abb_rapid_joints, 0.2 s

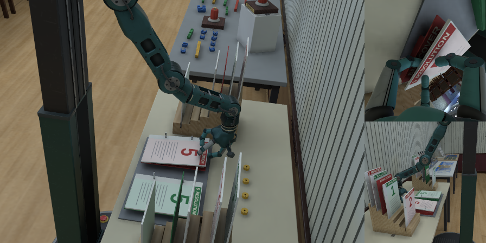R joints -20 22 45 -1 -65 -160, 366 135 792, -60 0 -80, -80 -1 60, 35, tips 0 -15 145, 27 15 137, -27 16 137. Torso joints 819. Base. Camera 445 -1264 1900, -10 82 -57, 99 16 6
MoveAbsJ [-20.0,22.5,45.1,-0.8,-64.5,-159.8], vmax, fine, tool0;
g_MoveTo 34.6;
Set_thumb [0.0,-14.7,145.4];
Set_index [26.6,15.4,136.8];
Set_middle [-27.1,15.6,137.1];
Set_torso [819.3];
Set_base [0.0,0.0,0.0];

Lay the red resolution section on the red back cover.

MoveAbsJ [-20.0,22.4,45.2,-0.8,-64.6,-159.8], vmax, fine, tool0;
g_MoveTo 48.0;
Set_thumb [0.0,-32.7,133.4];
Set_index [27.7,16.4,136.8];
Set_middle [-28.1,16.7,137.1];
Set_base [-0.1,0.0,0.0];
